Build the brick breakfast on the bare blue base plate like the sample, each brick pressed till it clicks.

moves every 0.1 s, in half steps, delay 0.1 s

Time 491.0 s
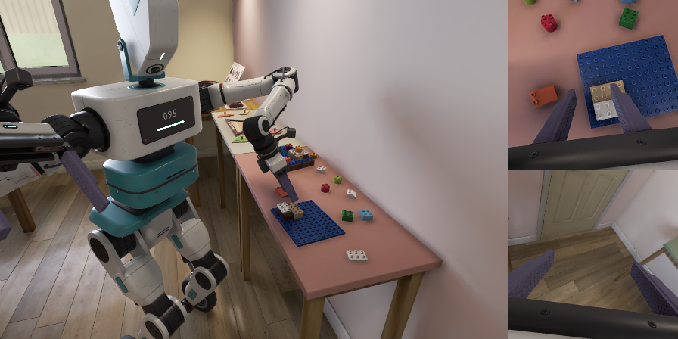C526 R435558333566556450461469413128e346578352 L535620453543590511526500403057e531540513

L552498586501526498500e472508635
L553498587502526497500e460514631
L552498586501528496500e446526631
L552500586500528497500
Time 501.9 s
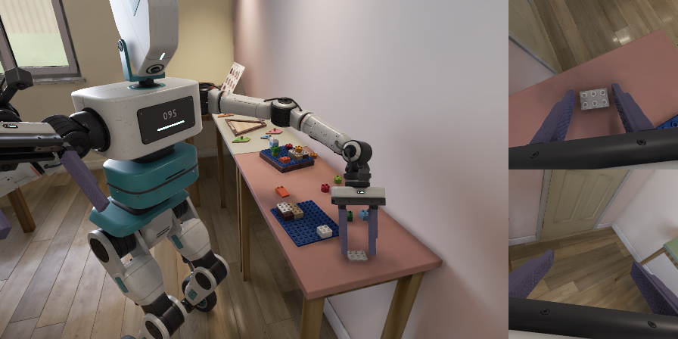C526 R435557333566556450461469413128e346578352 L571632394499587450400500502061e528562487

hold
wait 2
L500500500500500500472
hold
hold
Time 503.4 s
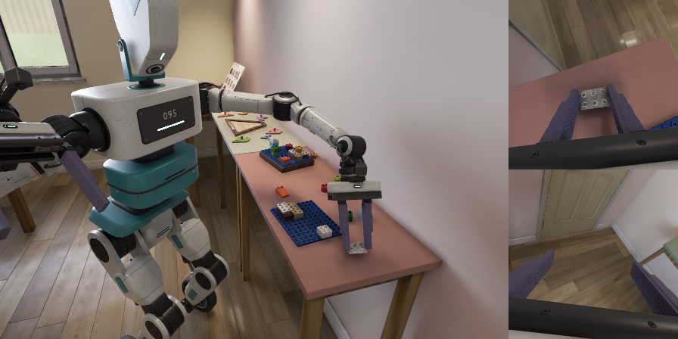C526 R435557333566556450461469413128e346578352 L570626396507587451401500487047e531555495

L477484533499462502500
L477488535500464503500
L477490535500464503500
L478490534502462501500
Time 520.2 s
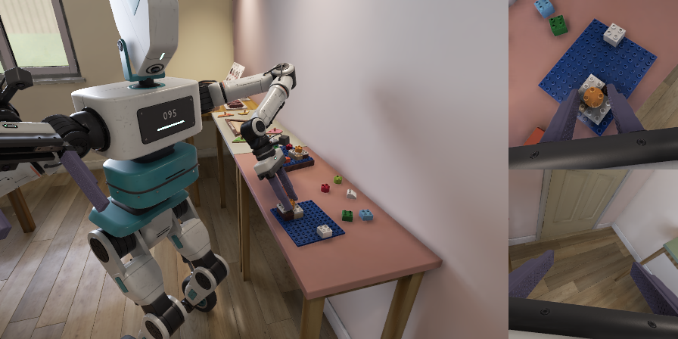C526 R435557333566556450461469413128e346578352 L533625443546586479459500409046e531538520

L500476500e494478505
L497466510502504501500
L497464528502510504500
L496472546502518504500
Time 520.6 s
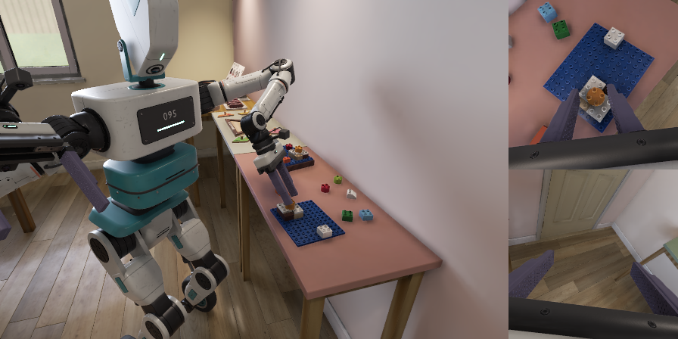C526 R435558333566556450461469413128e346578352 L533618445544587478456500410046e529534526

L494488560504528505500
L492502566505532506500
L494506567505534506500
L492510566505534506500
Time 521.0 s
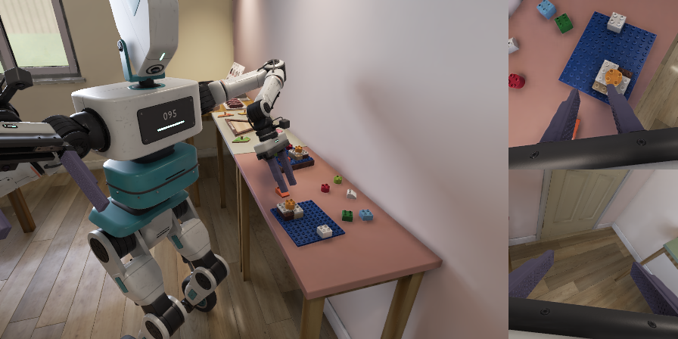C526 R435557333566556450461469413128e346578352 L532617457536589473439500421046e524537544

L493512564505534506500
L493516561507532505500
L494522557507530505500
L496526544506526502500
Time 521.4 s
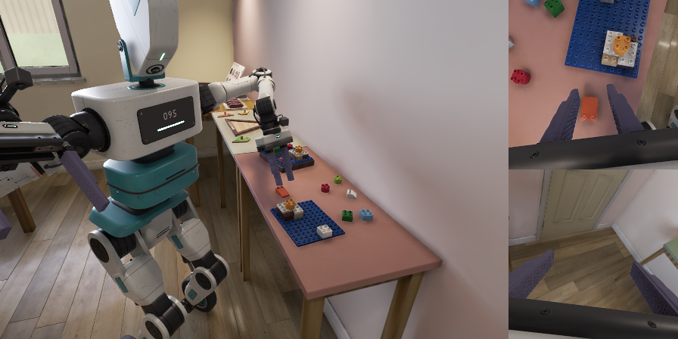C526 R435557333566556450461469413128e346578352 L530621472523592468420499440046e509550568

L499526526504520501500
L498522513504512501500
L499518504502506501500
L502512501
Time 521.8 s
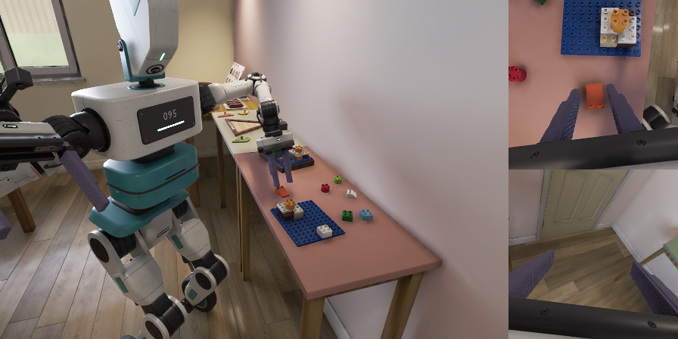C526 R435557333566556450461469413128e346578352 L530625476520593468414500449046e506553572

hold
hold
hold
L498514499502502501500
L497526498502504501500
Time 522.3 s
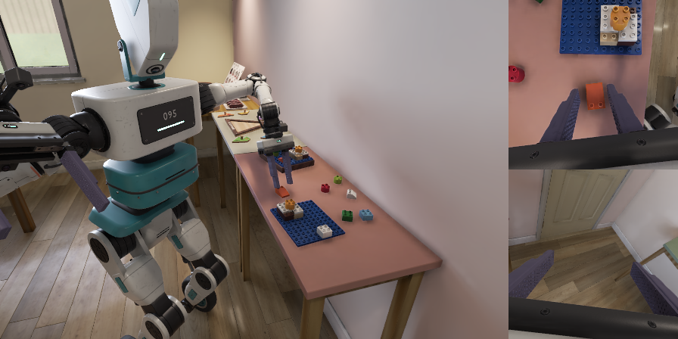C526 R435557333566556450461469413128e346578352 L530626476519593467414500449046e506553571

L500528497
L498522499
L498516499
Re500502500 L500510500e499510502
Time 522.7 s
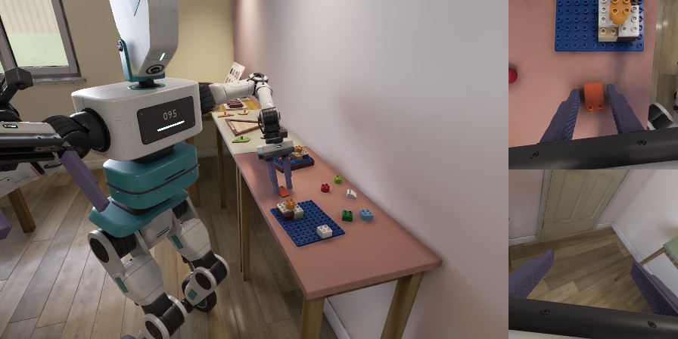C526 R435557333566556450461469413128e346578352 L530631476518593468413500450046e507553570

hold
hold
hold
L500500500
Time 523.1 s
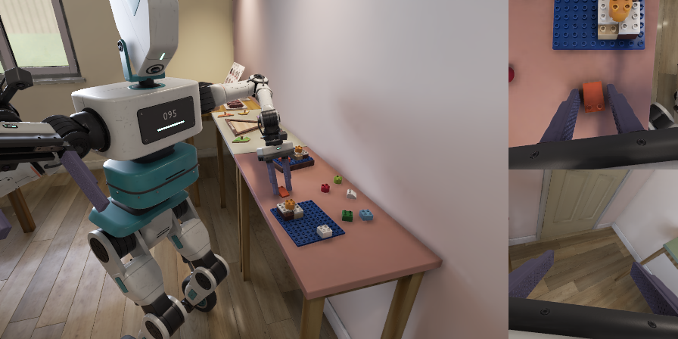C526 R435557333566556450461469413128e346578352 L530633476518593468413500450046e507555570

L500500500500500500472
hold
hold
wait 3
L500498500
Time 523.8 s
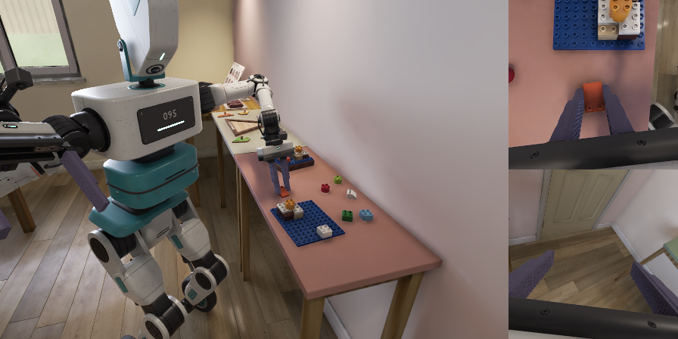C526 R435557333566556450461469413128e346578352 L530633476518593468413500450030e507555570

L502484497500502500500
L508470489
L529466467500506500500
L549472442500510500500
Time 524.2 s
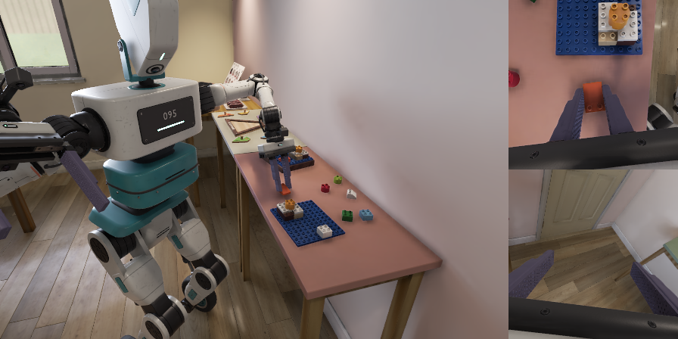C526 R435557333566556450461469413128e346578352 L532628472518593467412500452030e510553568

L564478425500514500500
L566486422500514500500e557468420
L558494429498512499500e545472427
L548500443500510497500e533484440
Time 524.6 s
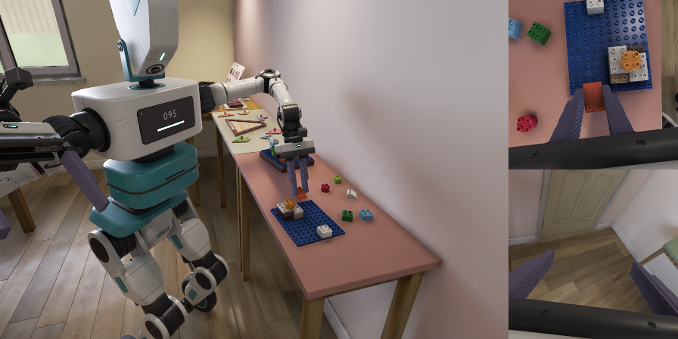C526 R435557333566556450461469413128e346578352 L546624456514593466408499461030e522546551

L530510465498506499500
L516518482
L506518495498502499500
L503512500
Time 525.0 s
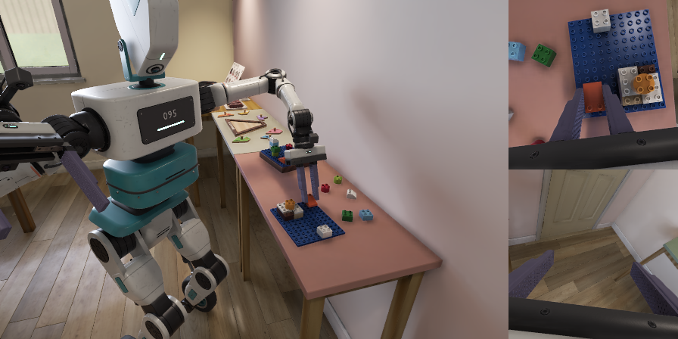C526 R435557333566556450461469413128e346578352 L550627451513593465406500465030e525546546

L502506501
hold
hold
L500506500
L500510500
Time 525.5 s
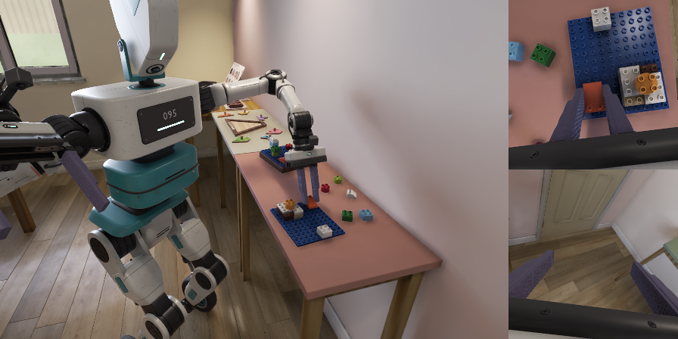C526 R435557333566556450461469413128e346578352 L550628451513593465406500465030e525547545

L500512500
L498510499
L498514499
L498518499502500501500
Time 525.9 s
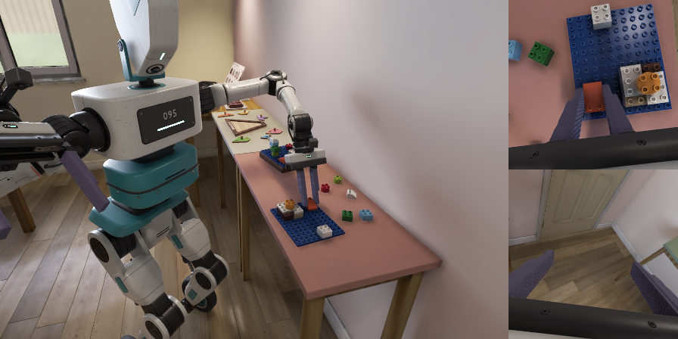C526 R435557333566556450461469413128e346578352 L550630451513593465406500465030e525547545

L497528500
L497538500
L496536502
L496536502
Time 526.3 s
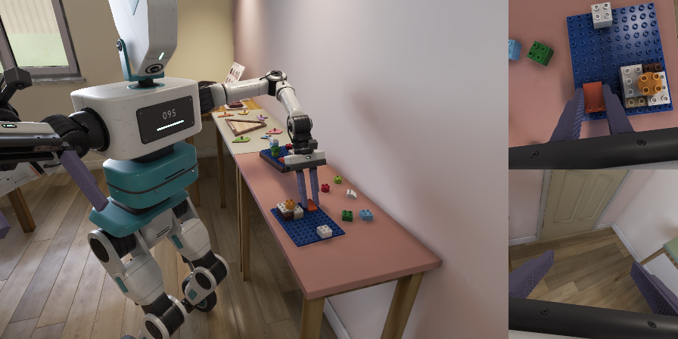C526 R434557333566556450461469413128e346578352 L550631451514593465407500464030e526548545

L496526502
L497514500
L499508502
L499502502
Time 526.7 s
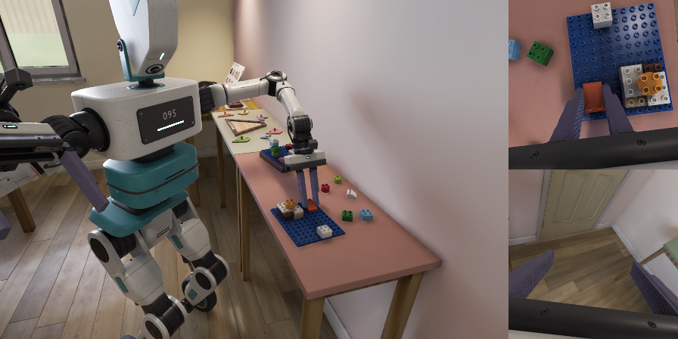C526 R435558333566556450461469413128e346578352 L550631451514593465407500464030e526548545

L499502502502500501500
hold
hold
L500502500502500501515
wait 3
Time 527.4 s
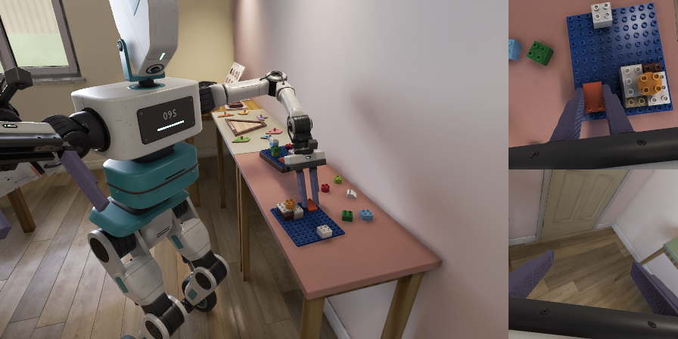C526 R435557333566556450461469413128e346578352 L550631451514593465407500464030e525548545

hold
hold
L498496499
L498480499
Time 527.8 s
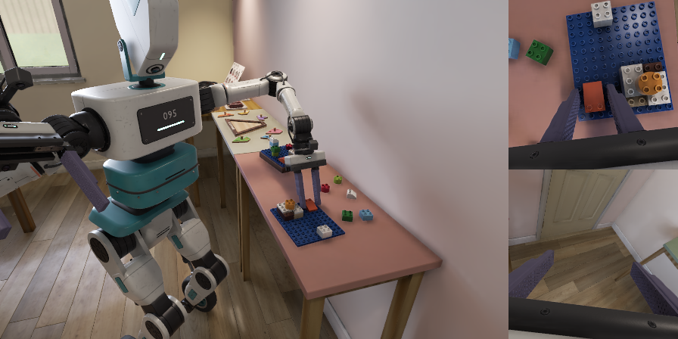C526 R435557333566556450461469413128e346578352 L550631451513593466407500464045e526548545

L502462504
L517450524497492498500
L532448548494482498500
L548462571492474497500e462502564
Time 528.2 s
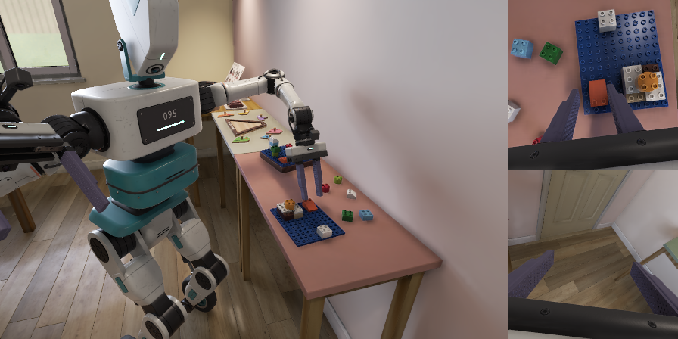C526 R435558333566556450461469413128e346578352 L553623454516592465408500460045e524547548

L556484587491470496500
L560500592490468493500
L559510589490470493500
L548520571492474494500
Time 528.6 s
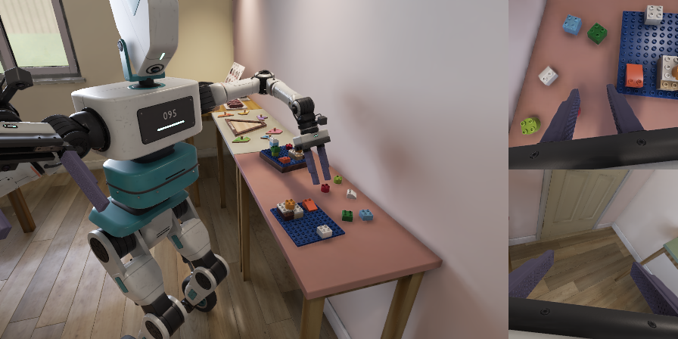C526 R435557333566556450461469413128e346578352 L566620475528588462421500439045e512551566

L534528549496480495500
L517526524498488496500
L504520508
L500510500
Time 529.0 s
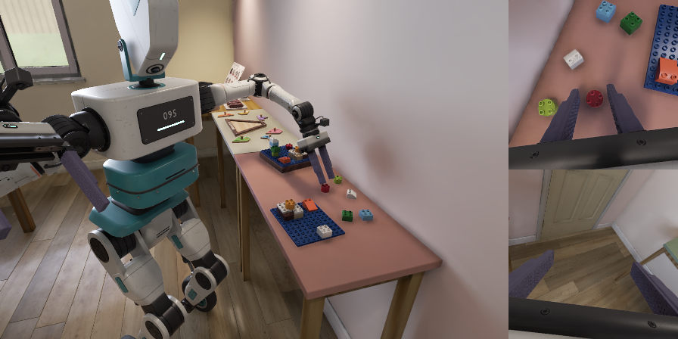C526 R435557333566556450461469413128e346578352 L571625482534587463427500432045e509554569

hold
hold
hold
L500514500
L501526498
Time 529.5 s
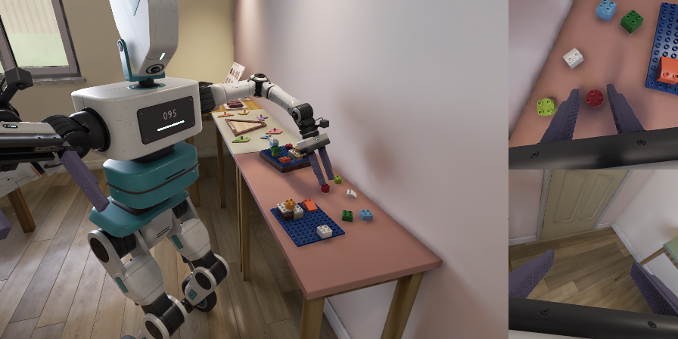C526 R435557333566556450461469413128e346578352 L571626482534587463427500432045e509554569

L501528498
L498522499
L499516502
L500510500
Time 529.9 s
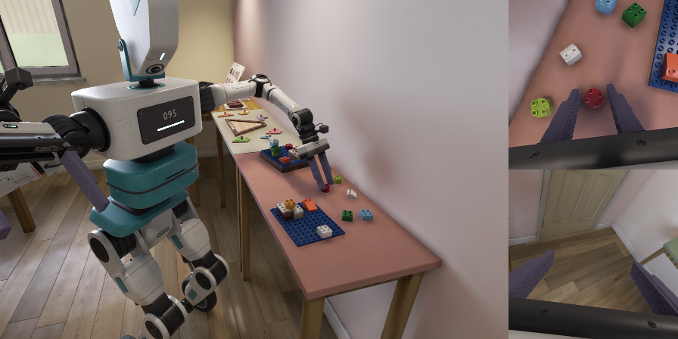C526 R435557333566556450461469413128e346578352 L571631481534587463427500432045e510555568

L500506500
hold
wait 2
L500500500500500500472
hold
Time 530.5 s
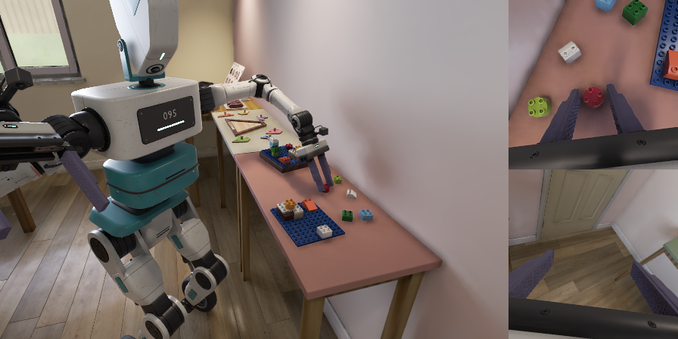C526 R435557333566556450461469413128e346578352 L571632482534587463427500432045e510555568

hold
hold
hold
hold
L500490500
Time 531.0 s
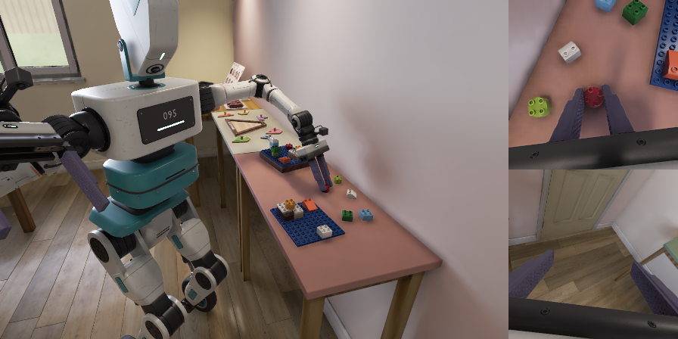C526 R435557333566556450461469413128e346578352 L571632482534587463427500432030e510555568

L500474497
L490464480
L475460453500498500500e519482477
L464462427500494500500
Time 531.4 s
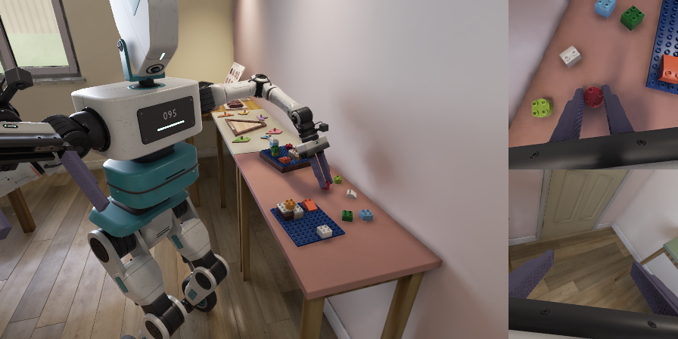C526 R435557333566556450461469413128e346578352 L570628480534587463427500432030e510554568

L457468415500494500500
L454478410500496500500
L452486409500496500500e548474426
L452488409499494502500e545470419
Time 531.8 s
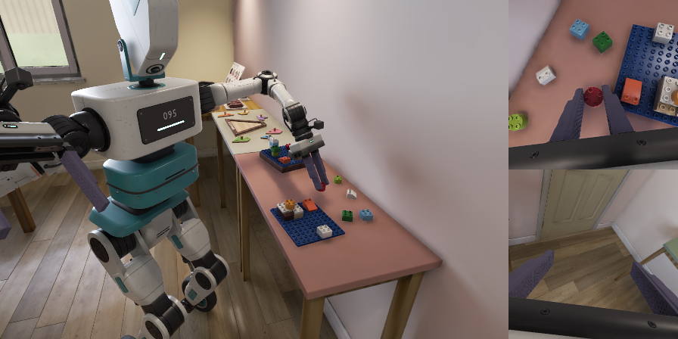C526 R435557333566556450461469413128e346578352 L561621463536587465430500429030e518549558

L452488409e541474411
L452490409500496500500e537478406
L452494409498494499500e531482394
L451498406497494500500
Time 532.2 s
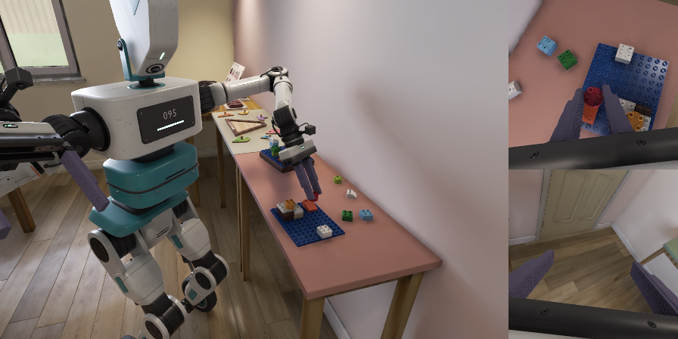C526 R435557333566556450461469413128e346578352 L550619443537587467432500426030e527543538

L452506409499496502500
L458518421500496500500
L468530438498496499500
L479534460e501510447
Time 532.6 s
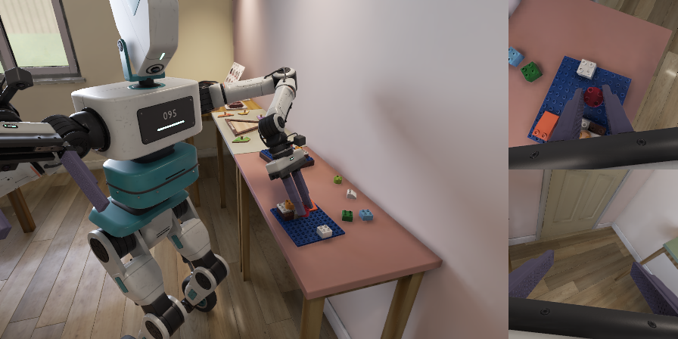C526 R435557333566556450461469413128e346578352 L539621422539587468436500423030e532543512

L492530484500498500500e501512474
L498522496e501510491
L500518500
L500510500
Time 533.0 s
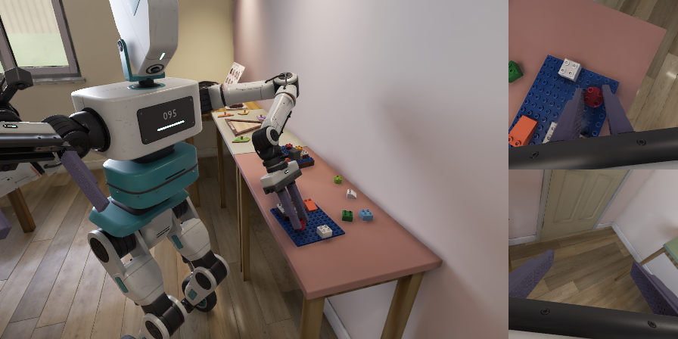C526 R435557333566556450461469413128e346578352 L538626418539587469437500422030e532545508

hold
hold
L502506501
L502510501
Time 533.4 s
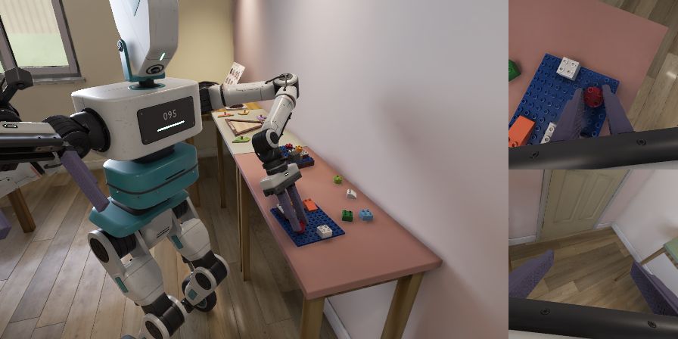C526 R435557333566556450461469413128e346578351 L538628418539587469437500422030e532545508

L502512501
L500510500
L498512499
L499516502
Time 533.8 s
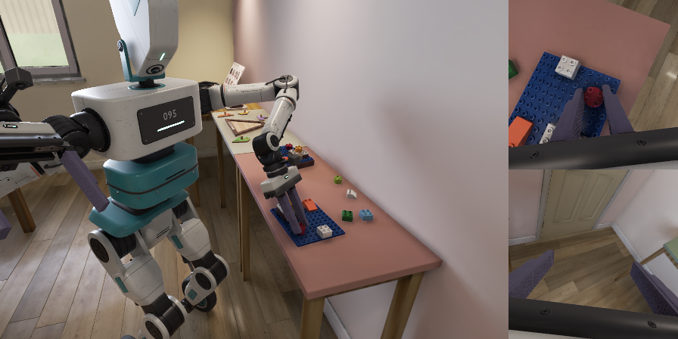C526 R435557333566556450461469413128e346578351 L538630418539586468437500422030e532547507

L499524502500502503500
L499530502
L496528502
hold
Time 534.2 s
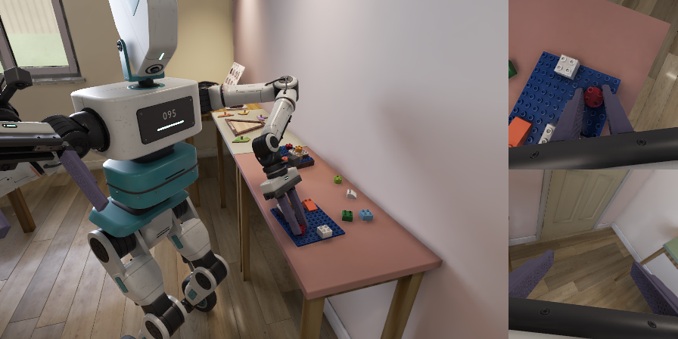C526 R434557333566556450461469413128e346578352 L538631418539586468437500423030e532548508

L499520502
L499512502
L499506502502500501500
L499502502
hold
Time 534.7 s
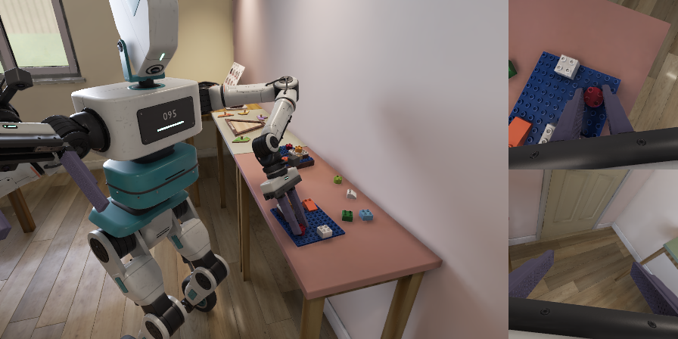C526 R435558333566556450461469413128e346578351 L538631418539586468437500423030e532548508

hold
hold
L500502500502500501515
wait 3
L500500500
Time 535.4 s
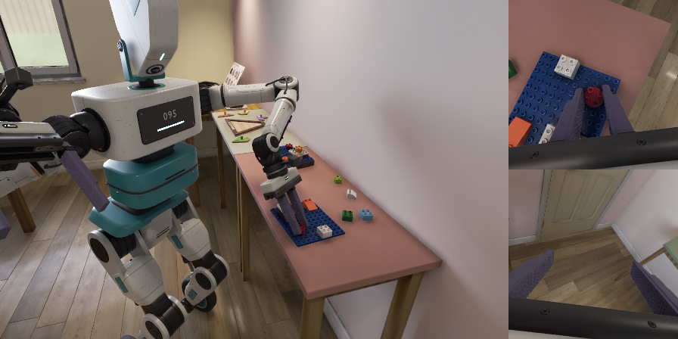C526 R435557333566556450461469413128e346578351 L538631419539586468437500423039e532548508

hold
L500496500
L500482500
L502466504
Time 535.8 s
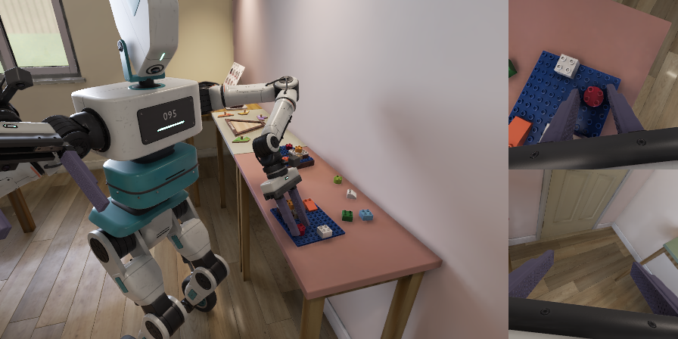C526 R435557333566556450461469413128e346578351 L538631419539587469437500423045e532548508

L515454523500494500500e497472528
L531452547500488500500e497472549
L543466570500484500500e494480570
L552484586500480500500e492492580
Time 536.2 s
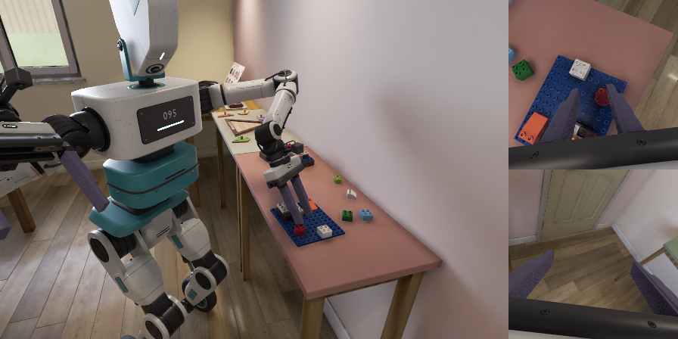C526 R435557333566556450461469413128e346578352 L542621425541586470441500419045e531542518

L555492591500478500500e489500581
L557496592500478500500e485506576
L557498592502478501500e482508573
L557500592502478501500e479510571
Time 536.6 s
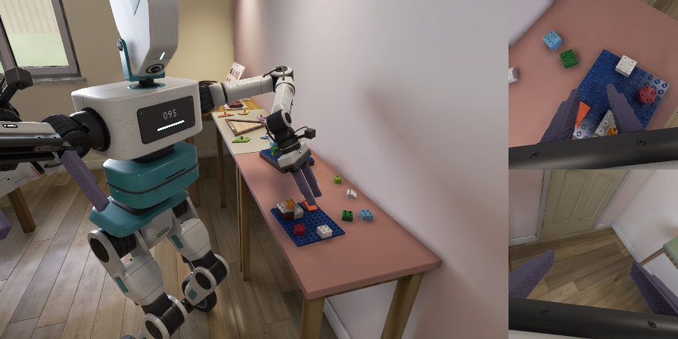C526 R435557333566556450461469413128e346578352 L554619445545586477455500411045e528543535

L557500592501478498500e476510569
L557500592501476498500
L556500594500476500500
L557500592500478500500
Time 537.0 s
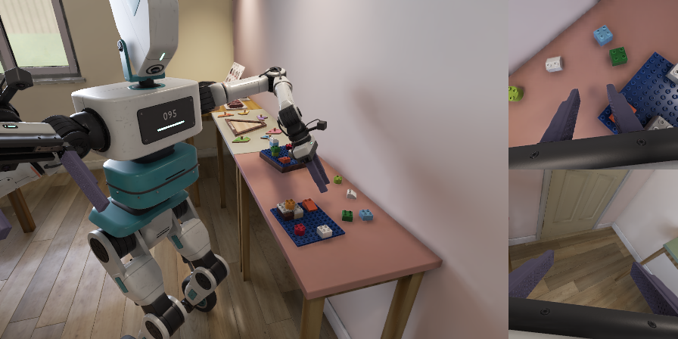C526 R435557333566556450461469413128e346578352 L567619465548587485471500404045e523546550

L557502592501478498500
L557504592501478498500e475510539
L555508591500478500500e477508533
L552512586500480500500
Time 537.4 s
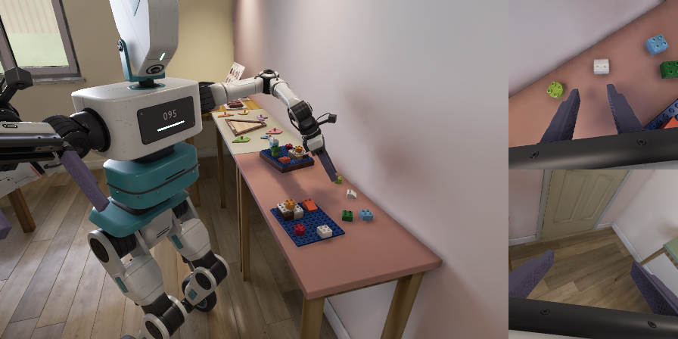C526 R435557333566556450461469413128e346578352 L578620483550587492485500401045e518548558

L540520568502482501500
L529524545501486498500
L515522523501492498500
L506516509
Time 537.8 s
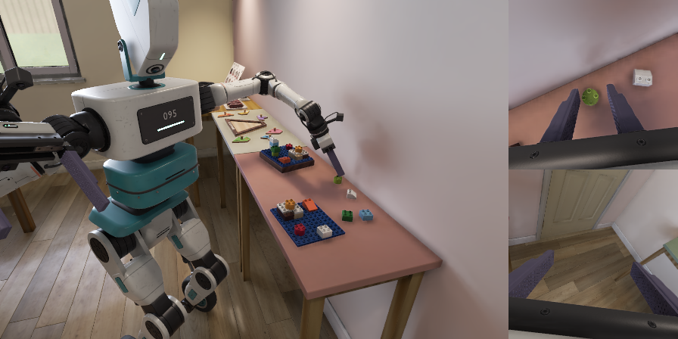C526 R435557333566556450461469413128e346578352 L587623498550587499498500400045e515551562

L502508501
hold
hold
hold
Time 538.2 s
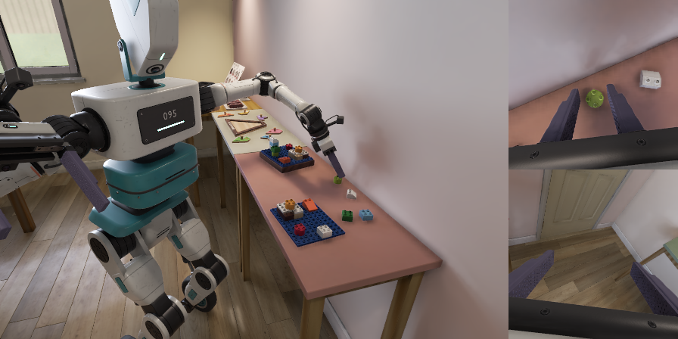C526 R435557333566556450461469413128e346578352 L587626499550587500499500400045e515551562

L500514500
L500526500
L500528500
L500522500
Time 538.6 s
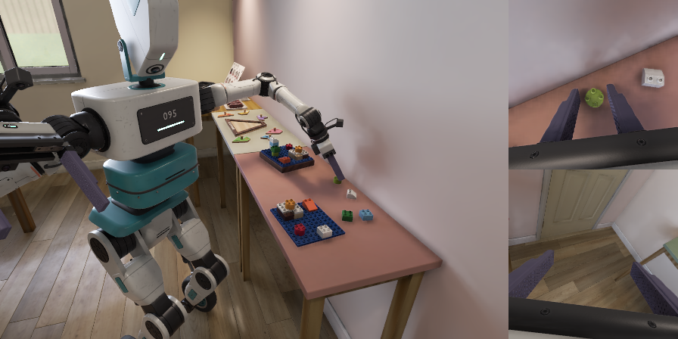C526 R435557333566556450461469413128e346578352 L587630499550587500499500400045e516552561

L500516500
L500510500
hold
L498502499
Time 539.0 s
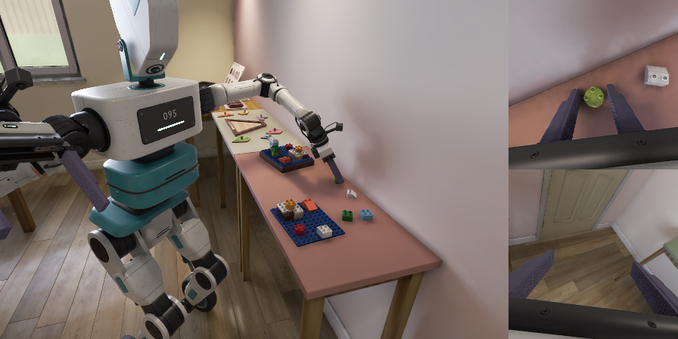C526 R435557333566556450461469413128e346578352 L587632499550587500499500400045e516552561

hold
L500500500
L500500500500500500472
hold
hold
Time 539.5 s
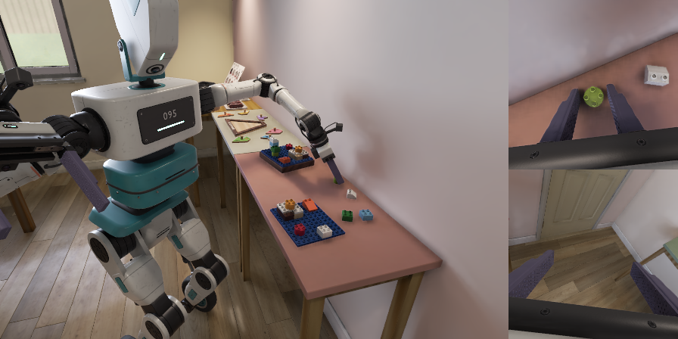C526 R435557333566556450461469413128e346578352 L587632499550587500499500400045e516552561

hold
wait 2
L501496498
L497484493
L493470483500502500500
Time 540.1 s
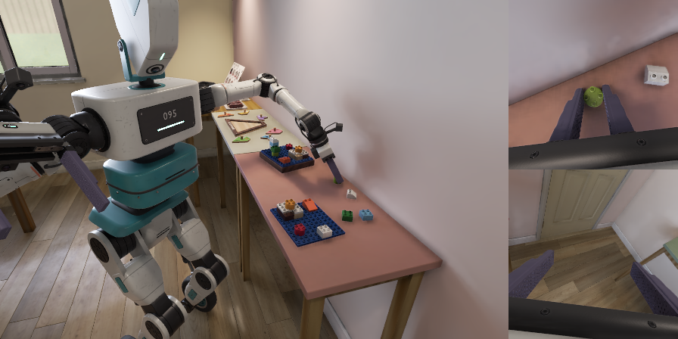C526 R435557333566556450461469413128e346578352 L587632499550587500499500400031e516552561

L478470455500508500500e508486489
L466474424500514500500e519480474
L459480407500518500500e527480458
L453484400502518501500
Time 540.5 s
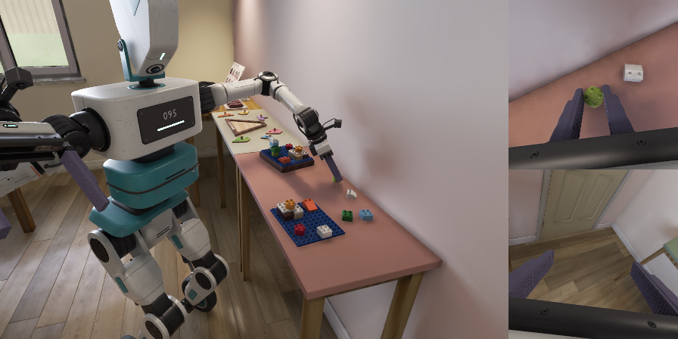C526 R435557333566556450461469413128e346578352 L582626487550586496491500400031e520549555

L453486397500518500500
L453488397499518502500
L452490399499520502500e527484438
L452490399499520502500e524478431
